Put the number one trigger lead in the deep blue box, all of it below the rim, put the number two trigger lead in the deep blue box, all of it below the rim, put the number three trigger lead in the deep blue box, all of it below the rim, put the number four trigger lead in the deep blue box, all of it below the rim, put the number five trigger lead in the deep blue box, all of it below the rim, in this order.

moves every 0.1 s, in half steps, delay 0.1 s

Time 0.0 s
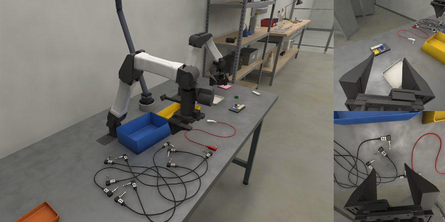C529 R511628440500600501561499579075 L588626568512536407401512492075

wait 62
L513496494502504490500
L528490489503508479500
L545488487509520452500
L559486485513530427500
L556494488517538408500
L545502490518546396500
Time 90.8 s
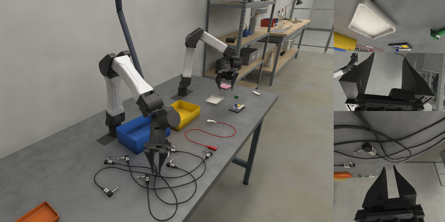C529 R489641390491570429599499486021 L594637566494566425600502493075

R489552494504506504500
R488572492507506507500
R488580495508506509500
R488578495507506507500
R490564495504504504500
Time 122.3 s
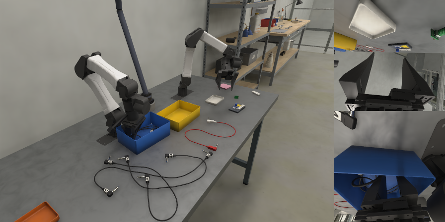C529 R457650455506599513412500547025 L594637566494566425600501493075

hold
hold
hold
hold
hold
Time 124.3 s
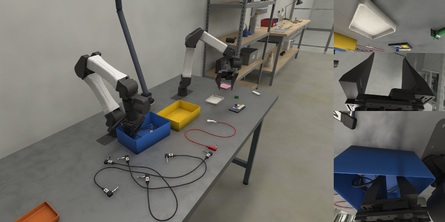C529 R457650455506599513412500547025 L594637566494566425600501493075

hold
R505498503500498500500
R515490514501498499500
R532472528506500498500
R551444543509504495500
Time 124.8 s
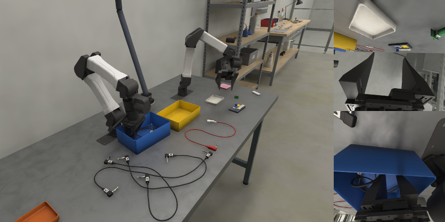C529 R457650456506599513411499545025 L594637566494566425600501493075

R559406546516514494500
R552372544520526493500
R528362523518542487500
R500372497509554476500
R472404471504568478500
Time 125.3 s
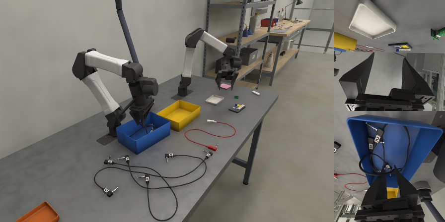C529 R470629459519597517416507554025 L594637566494566425600501493075

R456438451507584483500
R456464438516592491500
R463480428525594492497
R471490422528594483496
R476496415522592470500
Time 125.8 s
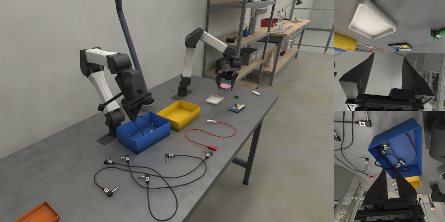C529 R461621446533594506461508592021 L594637566494566425600501493075

R479504404515590460500
R484510388506586449500
R489526373501580441500
R489552363498574435500
R497576367495560437500
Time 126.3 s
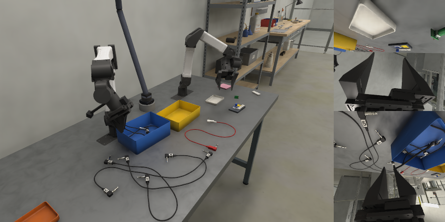C529 R454623430551585490514504599021 L594637566494566425600501493075

R511594376492544446500
R523590397488528460500
R531572420
R526544439
hold
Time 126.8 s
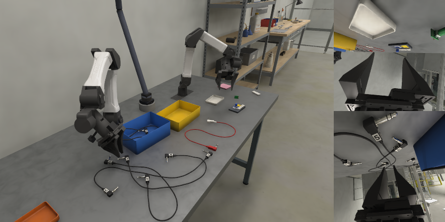C529 R453641415565572477538495592021 L594637566494566425600501493075

hold
R512502484
R510504494
hold
hold
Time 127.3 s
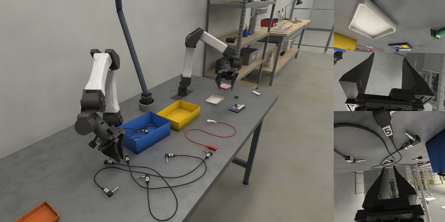C529 R454642409566569471539500592021 L594637566494566425600501493075

hold
hold
hold
hold
hold
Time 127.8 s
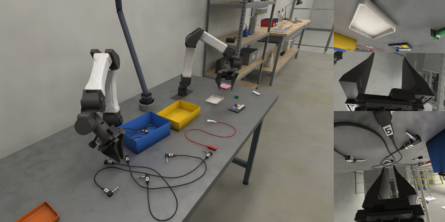C529 R454642409566569471540501592021 L594637566494566425600501493075

hold
hold
hold
hold
hold
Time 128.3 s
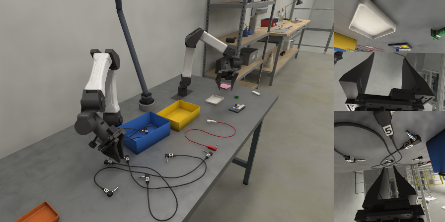C529 R454642409566569471540501592021 L594637566494566425600501493075

hold
hold
hold
hold
hold
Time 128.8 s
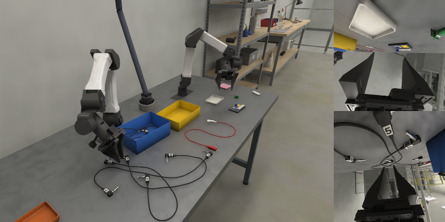C529 R454642409566569471540500592021 L594637566494566425600501493075

hold
hold
hold
hold
hold
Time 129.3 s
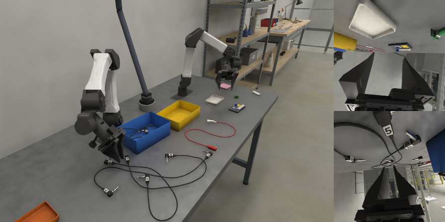C529 R454642409566569471540500592021 L594637566494566425600501493075

hold
hold
hold
hold
hold
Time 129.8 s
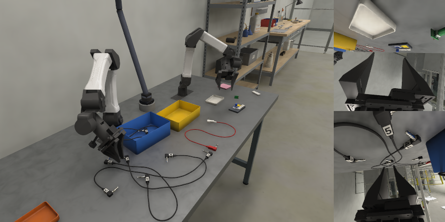C529 R454642409566569471540500592021 L594637566494566425600501493075

hold
hold
hold
hold
hold
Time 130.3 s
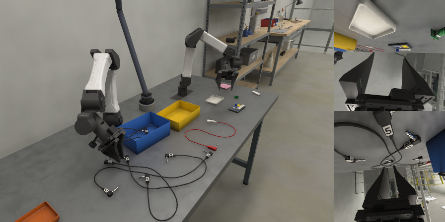C529 R454642409566569471540500592021 L594637566494566425600501493075

hold
hold
hold
hold
hold
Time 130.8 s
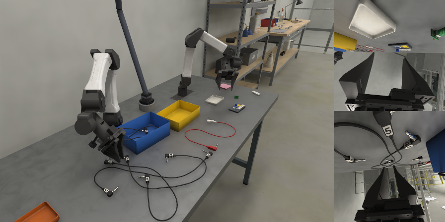C529 R455642409566569471540500592021 L594637566494566425600501493075

hold
hold
hold
hold
hold
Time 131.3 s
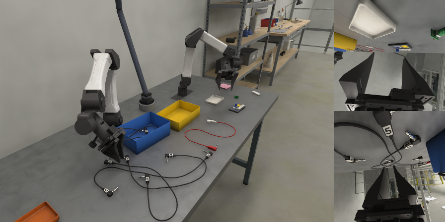C529 R455642409566569471540500592021 L594637566494566425600501493075

hold
hold
hold
hold
hold
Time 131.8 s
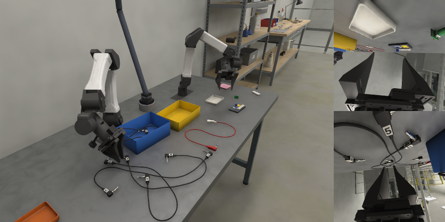C529 R455642409566569471539500592021 L594637566494566425600501493075

hold
hold
hold
hold
hold
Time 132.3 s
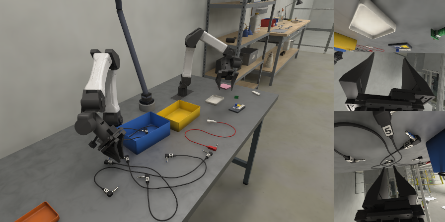C529 R455642409566569471539500592021 L594637566494566425600501493075

hold
hold
hold
hold
hold
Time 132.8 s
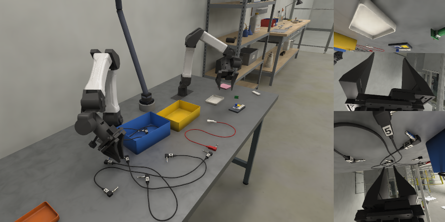C529 R455642409566569471539500592021 L594637566494566425600501493075

hold
R508500512504500499500
R507490523507500502503
R502468544512500511500
R496444568516498521500
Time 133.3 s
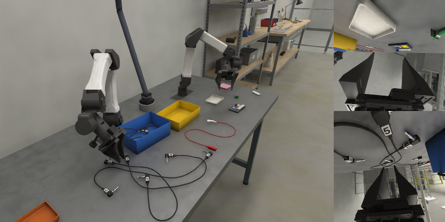C529 R455641411566570473539499592024 L594637566494566425600501493075

R489416590518496535500
R482400607518492545504
R477412619522490552500
R470440626525490555500
R465482606528494550500
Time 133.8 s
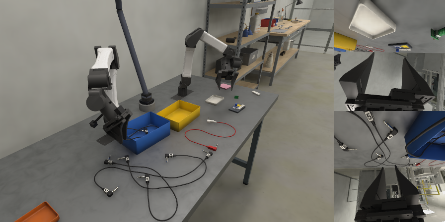C529 R457625422555580478532504595028 L594637566494566425600501493075

R466512576524500543500
R470520545
R479514521510506520500
R484510512
hold
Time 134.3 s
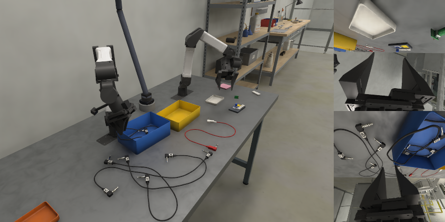C529 R453625433539591487529501596028 L594637566494566425600501493075

hold
hold
hold
hold
hold
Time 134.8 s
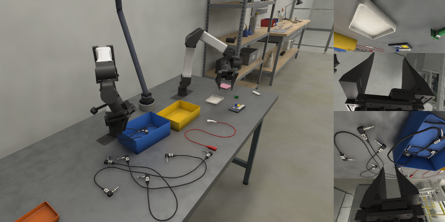C529 R453625433538592487529501596028 L594637566494566425600501493075

hold
hold
hold
hold
hold
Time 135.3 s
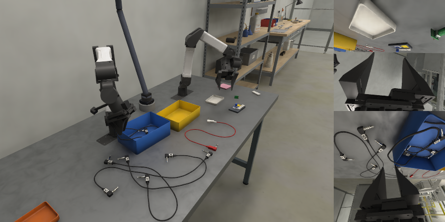C529 R453625433538592487529501596028 L594637566494566425600501493075

hold
hold
hold
hold
hold
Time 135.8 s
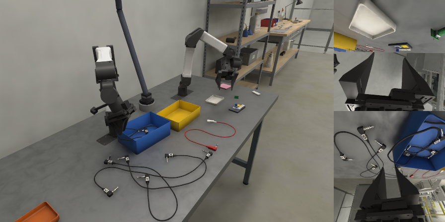C529 R453625433538592487529501596028 L594637566494566425600501493075

hold
hold
hold
hold
hold
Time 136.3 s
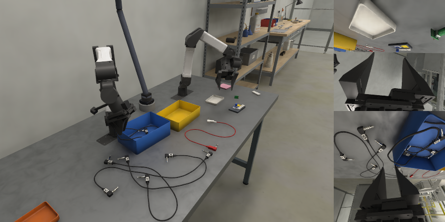C529 R453625433538592487529501596028 L594637566494566425600501493075

hold
hold
hold
hold
R498516507
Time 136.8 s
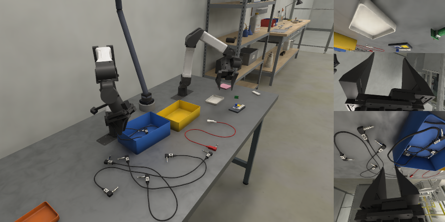C529 R453625433538592487529501596028 L594637566494566425600501493075

R501526507505502506500
R504546507507502507500
R508562503505502509500
R509564498
R509554492501504507500
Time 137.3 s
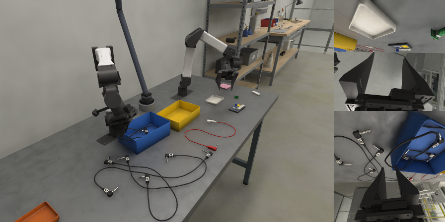C529 R454632435535593492528498596028 L594637566494566425600501493075

R508536488
hold
hold
R499508493497504503497
hold
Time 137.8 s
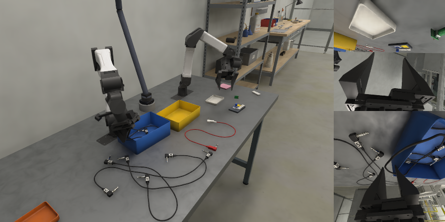C529 R455636434534594490529499596026 L594637566494566425600501493075

R499508499500502503497
R499508501501502501497
R499508501501502501497
R499508501501502501497
R499508501501502501497
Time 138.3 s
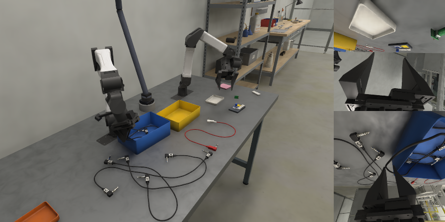C529 R455636434534594490530499595019 L594637566494566425600501493075

R499508501501502501497
R499508501501502501497
R499508501501500501497
R499508501501500501497
R499508501501500501497
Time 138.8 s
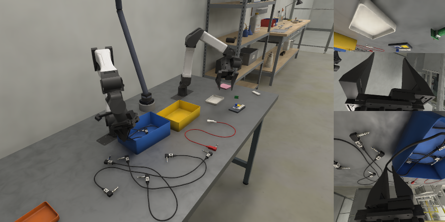C529 R455636434534594490530499595011 L594637566494566425600501493075

R499508501501502501497
hold
R499508501501502501497
hold
hold
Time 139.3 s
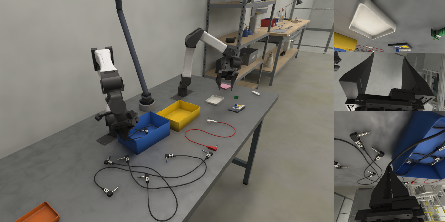C529 R455636434534594490530499595003 L594637566494566425600501493075

hold
hold
R504496502501498501500
R510484505501494501500
R524468519501488501500
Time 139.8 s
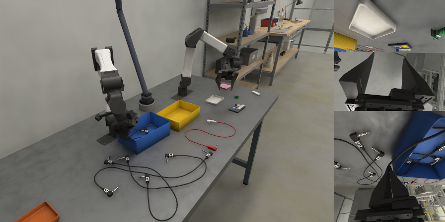C529 R455636434534594490529499596003 L594637566494566425600501493075

R539456535501482501500
R553464554500476503500
R557486570500472503500
R541522571501466507500
R521554557501460510500
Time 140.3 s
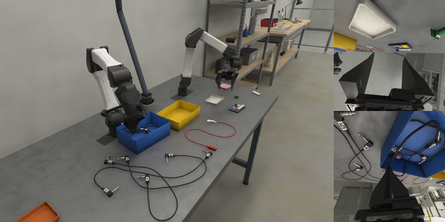C529 R465631441535593496511500599003 L594637566494566425600501493075

R502586541499456514500
R494594524498452513500
R499582508494454508500
R504566499493460504500
R509542492493470501500
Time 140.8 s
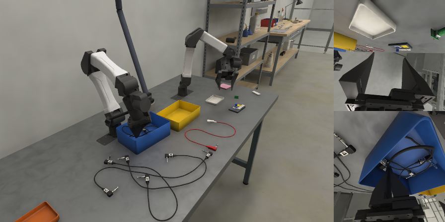C529 R465645450527596507486497599003 L594637566494566425600501493075

R509524489493480498500
hold
R505508493
hold
hold
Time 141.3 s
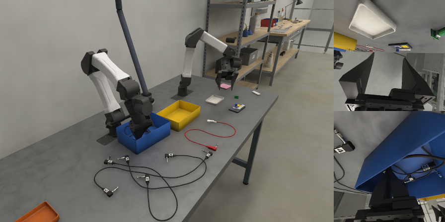C529 R466648449528596507476500597003 L594637566494566425600501493075

hold
hold
hold
hold
hold
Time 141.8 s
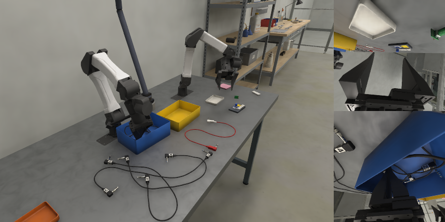C529 R466648449528596507476500597003 L594637566494566425600501493075

hold
hold
hold
hold
hold
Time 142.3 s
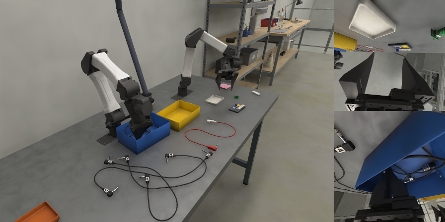C529 R466648449528596507476500597003 L594637566494566425600501493075

hold
hold
hold
hold
hold
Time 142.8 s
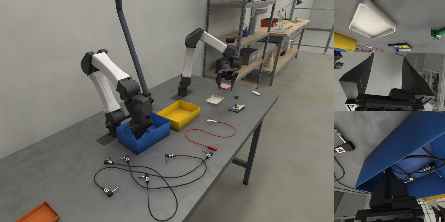C529 R466648449528596507476500597003 L594637566494566425600501493075

hold
hold
hold
hold
hold
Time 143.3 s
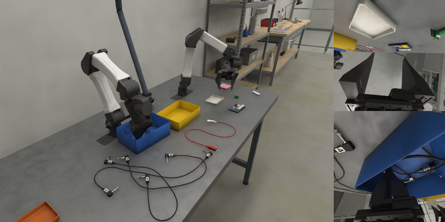C529 R466648449528596507476500597003 L594637566494566425600501493075

hold
hold
hold
R497508500499498501522
hold
